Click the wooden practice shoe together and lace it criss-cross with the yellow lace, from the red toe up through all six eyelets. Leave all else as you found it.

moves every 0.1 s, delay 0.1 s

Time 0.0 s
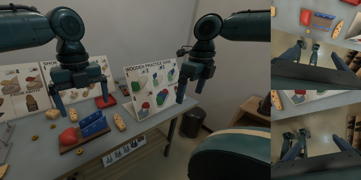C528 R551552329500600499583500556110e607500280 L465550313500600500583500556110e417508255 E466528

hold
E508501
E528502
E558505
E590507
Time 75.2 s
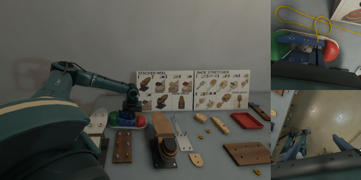C535 R615549201499600500573500432110e580498134 L499632361501600500600499497003e433544339 E543534

L500480494
L500474496
L497475494500502500500
L494478490500504500500
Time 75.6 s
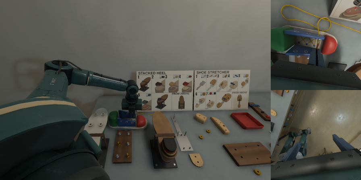C535 R615549201499600500573500432110e580498134 L498623358501600500600499497003e430542337 E543534

L491476485499505500500
L489470482499507500500
L487468480500508500500
L487467480500508500500
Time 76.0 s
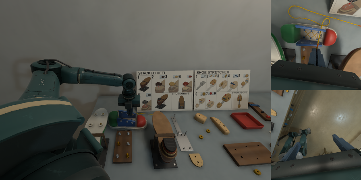C535 R615549201499600500573500432110e580498134 L494610351502600500599499487003e420541331 E543534

L487467480499508501500
L487467480499508501500
L487467480500507500500
L487467480500507500500
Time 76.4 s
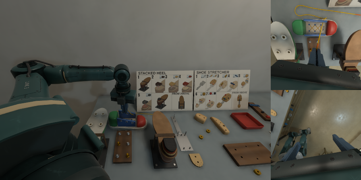C535 R615549201499600500573500432110e580498134 L489598343501600500597499477003e414541327 E543534

L487468481499508500500
L488471484499509501500
L490483495499512501500
L492498510500516500500
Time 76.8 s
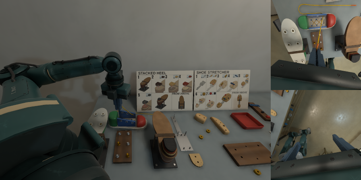C535 R615549201499600500573500432110e580498134 L483584335501600500594499465003e409541322 E543534

L493514527500522500500
L494525539500528500500
L494530545500531500500
L493531546501531500500
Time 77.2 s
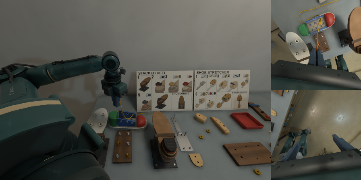C535 R615549201499600500573500432110e580498134 L479590347501600499574499432003e409542322 E543534

L493531546501531499500
L493532546501531499500
L494534545502531500500
Re500500500 L494535545502531500500e519497516
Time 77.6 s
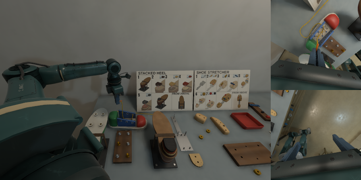C535 R615549201499600500573500432110e580498134 L477601364501600499541498409003e412542325 E543534

L494535544501530500500
L494533544501529499500
L493536543501529500500
L494537541501527500500
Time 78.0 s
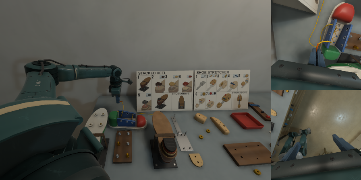C535 R615549201499600500573500432110e580498134 L474616383501600499496499400003e422541333 E543534

L495541530501519500500
L494544518502511500500
L490541511502505500500
L485534508e512513503
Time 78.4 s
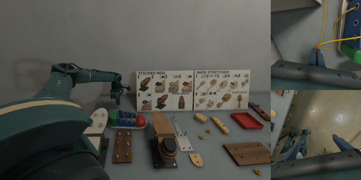C535 R615549201499600500573500432110e580498134 L471636397501600500466500406003e436549339 E543534

L478521508
L473508510
L473503510
L478502508500500500515
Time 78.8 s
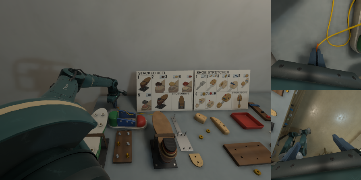C535 R615549201499600500573500432110e580498134 L461644401501600500466501406003e437552339 E543534

L488501504
hold
hold
L500499500
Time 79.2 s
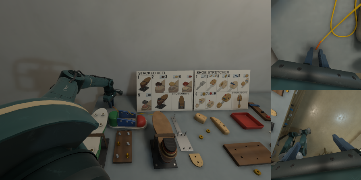C535 R615549201499600500573500432110e580498134 L457645402501600500466500406018e437553339 E543534

L502494499
L507489497500500500510
L521489493
L531491489
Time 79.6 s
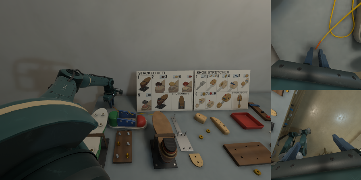C535 R615549201499600500573500432110e580498134 L459641401501600500466501406018e435551339 E543534

L522495492
hold
hold
L501500500
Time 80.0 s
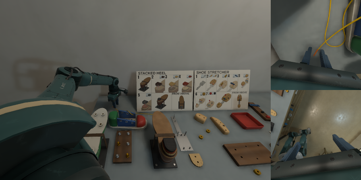C535 R615549201499600500573500432110e580498134 L466639399501600500466501406028e435550339 E543534

L501500500
hold
hold
L497506496500514500500
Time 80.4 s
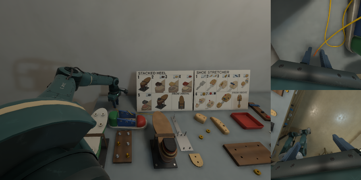C535 R615549201499600500573500432110e580498134 L467640399501600500466501406028e435550339 E543534

L495511494500526500500e497500498
L496512495500520500500
L499511499
L499508500
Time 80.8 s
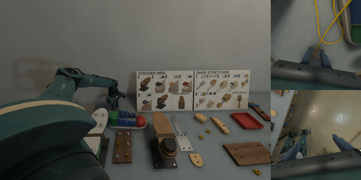C535 R615549201499600500573500432110e580498134 L465644397501600500443501418028e435550339 E543534

L500503500500500500472
L500501500
hold
hold
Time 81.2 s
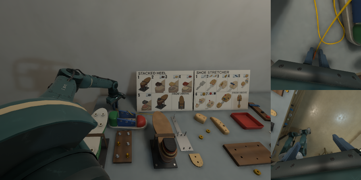C535 R615549201499600500573500432110e580498134 L465645397501600500443501418014e436551339 E543534

hold
hold
L500499500
L500492500
L501481500
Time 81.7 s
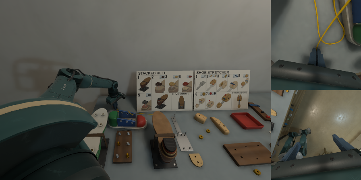C535 R615549201499600500573500432110e580498134 L465645397501600500443501418003e436551339 E543534

L502466499500498500500
L503456498500494500500
L508462494500484500500
L514473489499473500500
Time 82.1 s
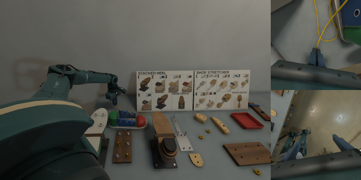C535 R615549201499600500573500432110e580498134 L466631397501600501446501416003e430546337 E543534

L518484487499466500500e496492499
L520492485500462500500e500494501
L521496485500461500500e500496500
L520496485499460500500e501498501
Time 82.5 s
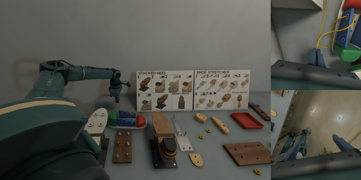C535 R615549201499600500573500432110e580498134 L473623391501600501491501400003e427542336 E543534

L520495484499460499500e502498501
L520495484500461500500e502498501
L520495485500461500500e505497501
L521495485500460500500
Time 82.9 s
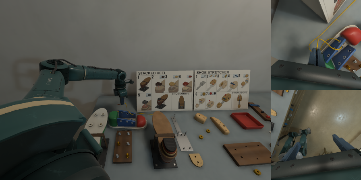C535 R615549201499600499573500432110e580498134 L482621384501600500548500412003e428542336 E543534

L520495485500460500500
L520496485500461500500
L520496484499461500500
L520498483499463499500
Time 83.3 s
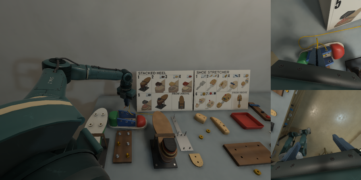C535 R615549201499600500573500432110e580498134 L490619378501600501589500454003e430541337 E543534

L516505479500473499500
L511512475500483500500e504499500
L507514477500492500500
L505512483
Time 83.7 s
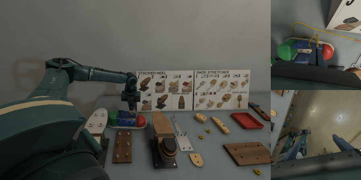C535 R615549201499600500573500432110e580498134 L497621368501600500600499495003e432541338 E543534

L501508490
hold
L500500500
hold
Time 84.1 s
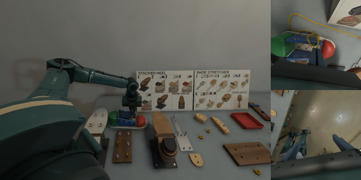C535 R615549201499600500573500432110e580498134 L499624364501600500600499496003e432541338 E543534

hold
hold
L500505499500498501500
L500511499500497501500
L500513499
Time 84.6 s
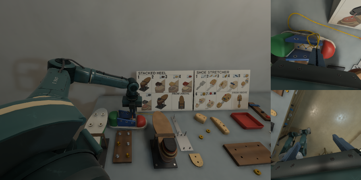C535 R615549201499600500573500432110e580498134 L499626363500600500600500498003e433541339 E543534

L500512499
L500507498
L500503496
L500501492
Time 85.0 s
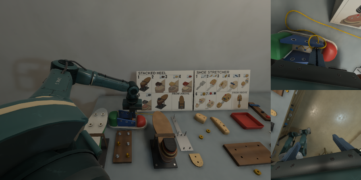C535 R615549201499600500573500432110e580498134 L499630363500600500600500499003e434543339 E543534

L500501488
L500500488
L500500489
L500501492
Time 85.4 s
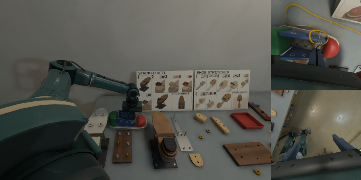C535 R615549201499600500573500432110e580498134 L499630358500600500600500499003e433543339 E543534

L500501495500499500511
hold
L500500500500500500500
hold
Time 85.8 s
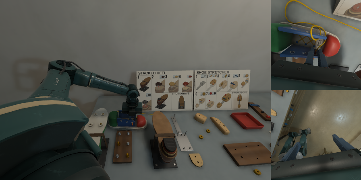C535 R615549201499600500573500432110e580498134 L499630356500600500600500500014e432543338 E543534

hold
L500494501
L500488501
L500483501
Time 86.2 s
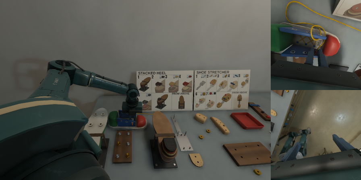C535 R615549201499600500573500432110e580498134 L499629357500600500600500500014e432543338 E543534

L500482500
L500485495
L500491488
L500496484
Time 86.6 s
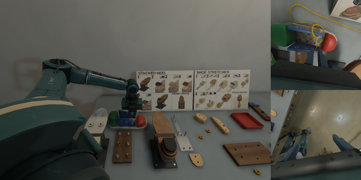C535 R615549201499600500573500432110e580498134 L498622355501600501600499499014e430541337 E543534

L500500483
L500503486
L500505491
L500504496
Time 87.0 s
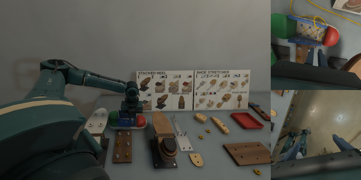C535 R615549201499600500573500432110e580498134 L498622349500600501600500499014e428542336 E543534

hold
hold
hold
L500510500500501500500
L500520501e507502504
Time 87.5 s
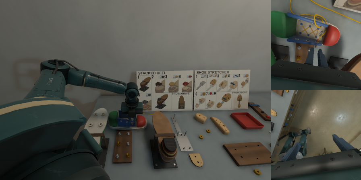C535 R615549201499600500573500432110e580498134 L499623348500600500600500500014e428542337 E543534

L499522502e508502504
L500517502
L500510500
hold
